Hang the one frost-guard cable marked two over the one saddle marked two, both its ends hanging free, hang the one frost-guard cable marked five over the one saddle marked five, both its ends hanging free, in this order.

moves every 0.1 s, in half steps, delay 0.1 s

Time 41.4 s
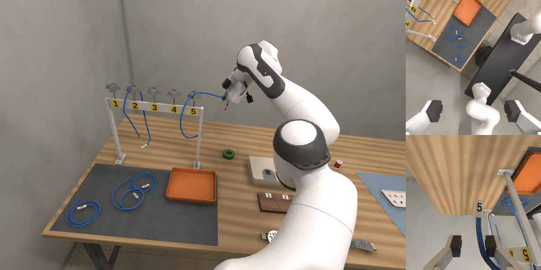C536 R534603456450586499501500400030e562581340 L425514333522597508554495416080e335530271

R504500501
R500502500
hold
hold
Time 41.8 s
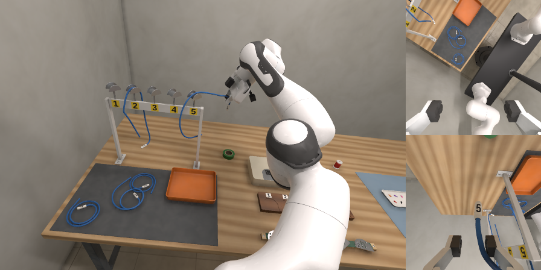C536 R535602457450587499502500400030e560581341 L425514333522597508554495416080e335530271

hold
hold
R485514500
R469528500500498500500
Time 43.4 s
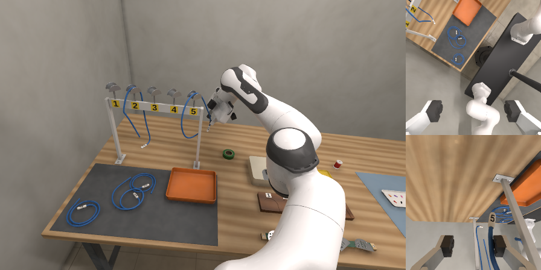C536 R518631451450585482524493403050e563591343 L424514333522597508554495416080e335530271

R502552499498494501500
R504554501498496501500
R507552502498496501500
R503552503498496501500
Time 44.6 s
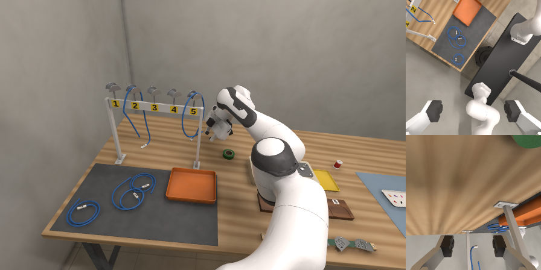C536 R520653451451584476532491406050e558601346 L425514333522597508554495416080e335530271

hold
hold
hold
hold
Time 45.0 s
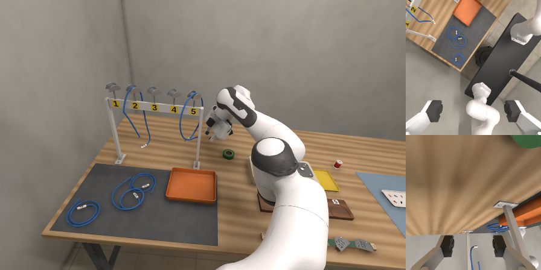C536 R520653451451584476532491406050e558601346 L425514333522597508554495416080e335530271

hold
hold
hold
hold
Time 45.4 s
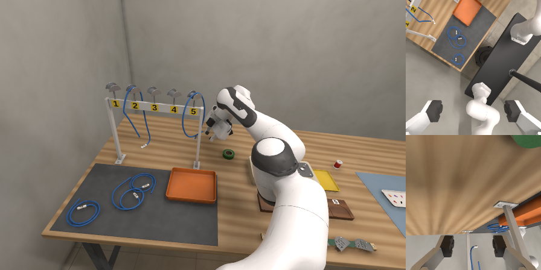C536 R520653451451584476532491406050e558601346 L425514333522597508554495416080e335530271

hold
hold
hold
hold
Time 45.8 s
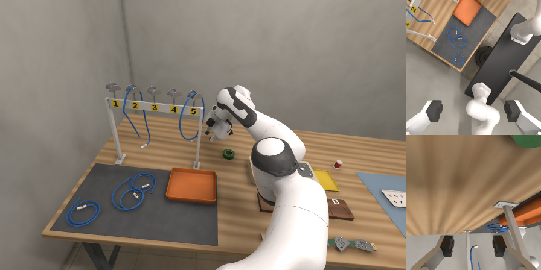C536 R520653451451584476532491406050e558601346 L425514333522597508554495416080e335530271

hold
hold
hold
hold
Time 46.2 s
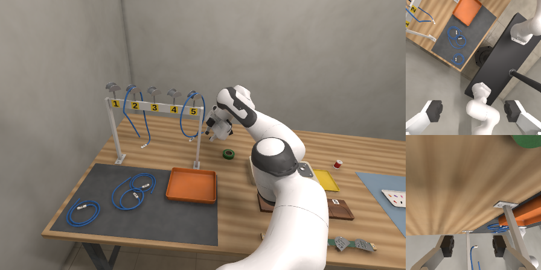C536 R520653451451584476532491406050e558601346 L425514333522597508554495416080e335530271

hold
hold
hold
hold
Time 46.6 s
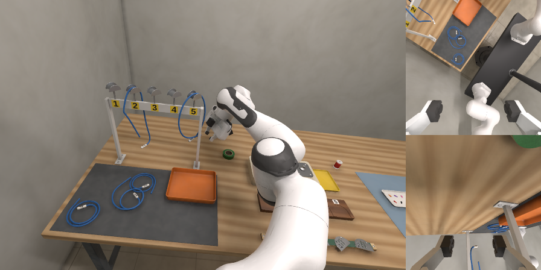C536 R520653451451584476532491406050e558601346 L425514333522597508554495416080e335530271

hold
hold
hold
hold
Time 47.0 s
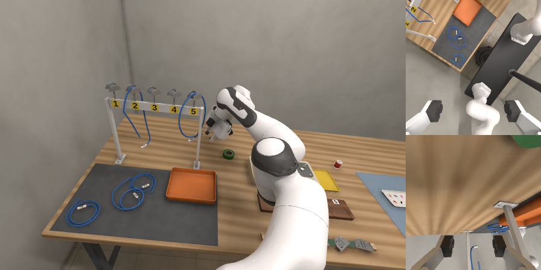C536 R520653451451584476532491406050e558601346 L425514333522597508554495416080e335530271

hold
R511478501502504501500
R519454503504508501500e530484490
R533436506505510503500
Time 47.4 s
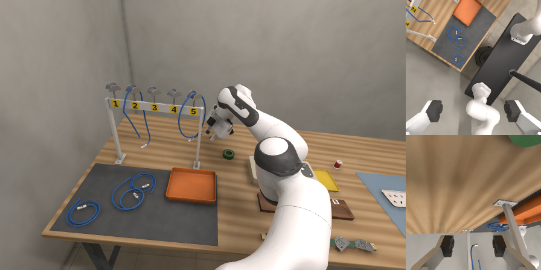C536 R522648452450584479529493405050e562599345 L425514333522597508554495416080e335530271

R531432506505510505500
R535426507507512504500
R533426506507510502500
R526442503505508503500
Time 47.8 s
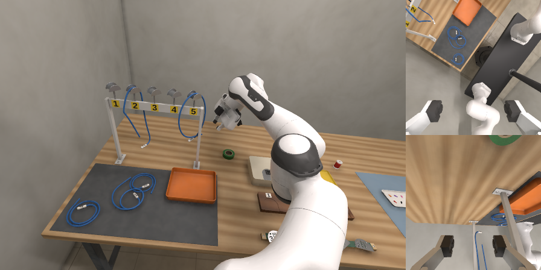C536 R529632453447583487521498402050e568592341 L425514333522597508554495416080e335530271

R517460502503506503500
R511480501
hold
R498500501500500500500
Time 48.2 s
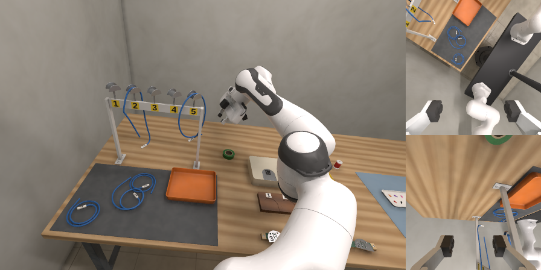C536 R532627453445583489519500402050e570590340 L425514333522597508554495416080e335530271

hold
R499496498
R498478486500494500500
R496456472500486500500
R495434460502480499500
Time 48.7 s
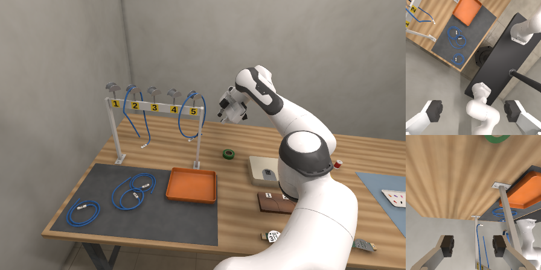C536 R531624451445583488522500402050e571587339 L425514333522597508554495416080e335530271

R495422450501476498500
R495412443499474498500e504462484
R492412442498474501500
R490418442498472501500
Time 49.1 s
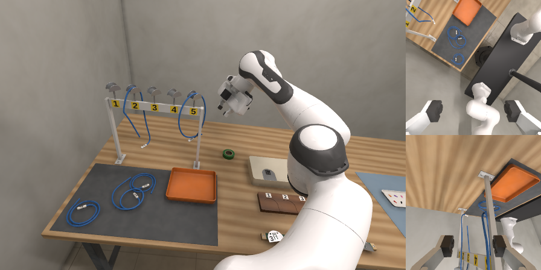C536 R530606440449584479539501408050e573578335 L425514333522597508554495416080e335530271

R488422441499472498500
R478440444499476498500
R473462447498478501500
R465484454498480501500
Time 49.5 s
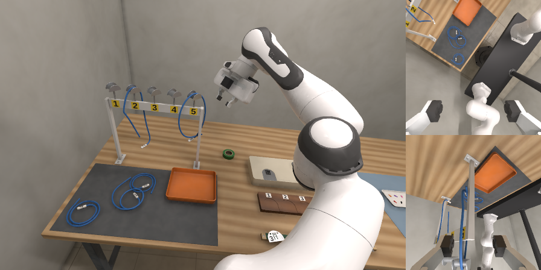C536 R526591427455584470556500417050e573571331 L425514333522597508554495416080e335530271

R459498455498484501500e516496489
R461504463498488501500
R470506475500490500500
R476504488
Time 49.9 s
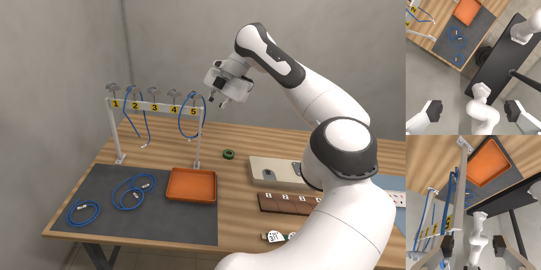C536 R518590419459584464566500424050e576570329 L425514333522597508554495416080e335530271

R484500502
R491500511
R489500511
R488500509
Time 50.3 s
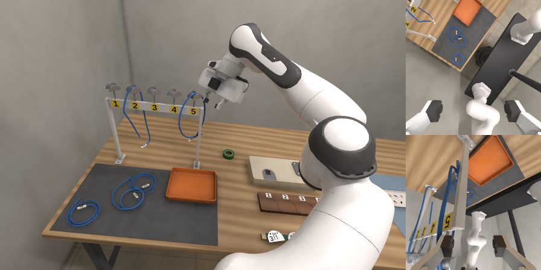C536 R514590419460584464567500425050e573570330 L425514333522597508554495416080e335530271

R491502511
R491502511500498500500
R492500508
R498498501
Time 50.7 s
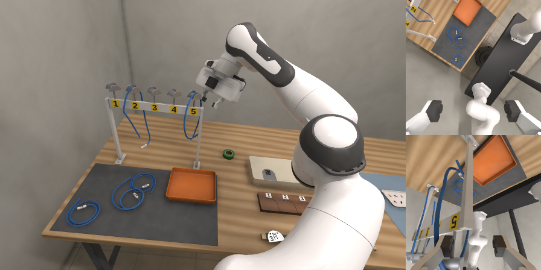C536 R512590421460584463567500426050e570570332 L425514333522597508554495416080e335530271

R511496495
R517494493500502500500
R518492497500504500500
R530484510500508500500
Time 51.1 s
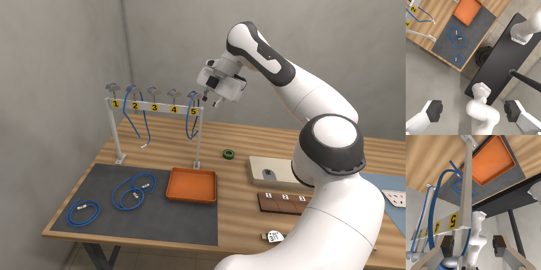C536 R514590421460584464567500425050e572570331 L425514333522597508554495416080e335530271

R542476524500512500500
R550472530499516498500
R548470530501516498500
R541474528501514498500
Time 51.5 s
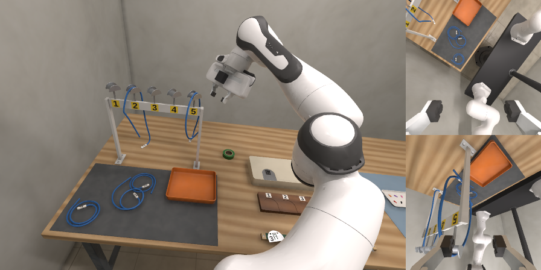C536 R524584426457584468558500419050e568569332 L425514333522597508554495416080e335530271

R532482520501510498500
R517492510500506500500
R505496503500502500500
hold
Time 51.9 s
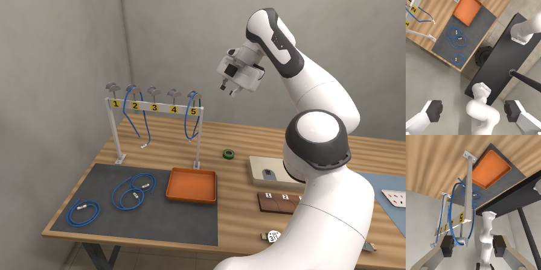C536 R530581429455585472553500415050e565569334 L425514333522597508554495416080e335530271

hold
hold
hold
hold
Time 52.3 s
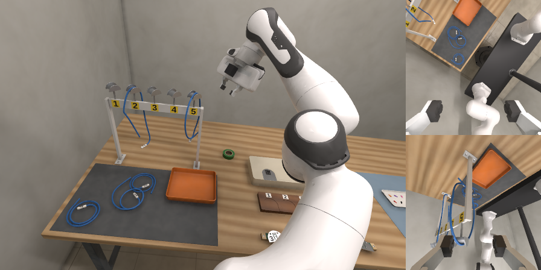C536 R529580429455585472553500415050e564569334 L425514333522597508554495416080e335530271

hold
hold
hold
hold
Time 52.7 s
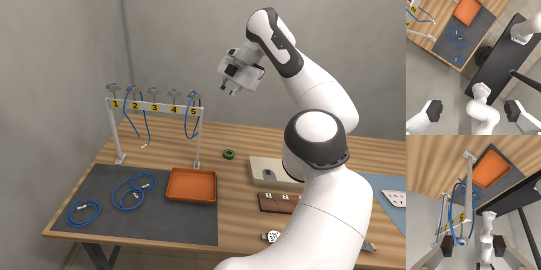C536 R529580429455585472553500415050e564569334 L425514333522597508554495416080e335530271

hold
hold
hold
hold
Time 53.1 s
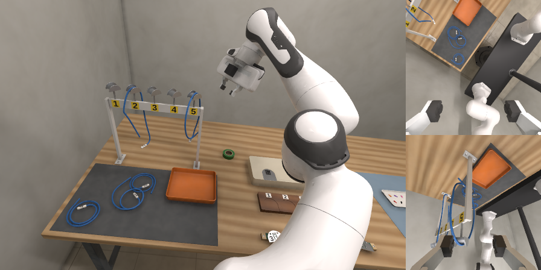C536 R529580429455585472553500415050e564569334 L425514333522597508554495416080e335530271

done
